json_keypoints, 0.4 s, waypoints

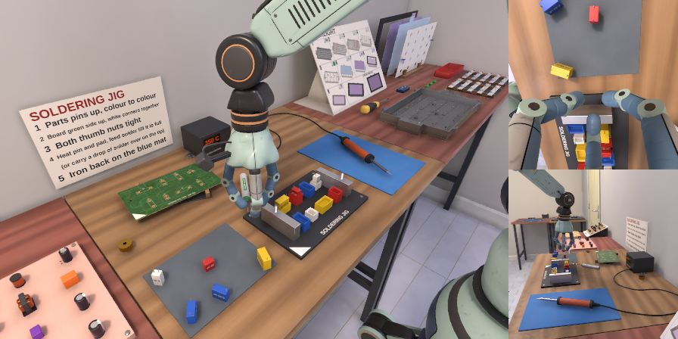R 362 176 911, -8 7 -99, 75 -65 -11, 25, tips 0 -20 146, 18 10 147, -17 10 146. Base. Camera 81 491 1269, 55 -62 -56, -76 -65 -2
{"arm": {"points": [372.5, 166.9, 1030.3, 345.5, 190.2, 913.6, 379.3, 161.1, 908.6], "thumb": [0.0, -20.4, 146.4], "index": [17.8, 10.3, 146.5], "middle": [-17.2, 10.4, 146.2]}, "base": [0.0, 0.0, 0.000]}

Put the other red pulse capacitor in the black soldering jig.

{"arm": {"points": [387.2, 274.4, 1015.1, 346.2, 285.4, 900.7, 388.3, 274.2, 893.1], "thumb": [0.0, -20.5, 146.4], "index": [17.5, 10.4, 146.1], "middle": [-16.7, 10.5, 145.7]}, "base": [-0.3, 0.0, 0.000]}
